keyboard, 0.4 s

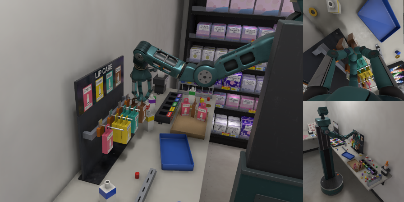R -23 459 1052, 7 100 -2, 23 -4 -97, 1, tips 0 -8 152, 8 5 152, -7 4 152. Base. Camera 708, 2 41 91, 100 -5 0

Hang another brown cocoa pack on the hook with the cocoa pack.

> a21 w7 x1 middle 0 0 1
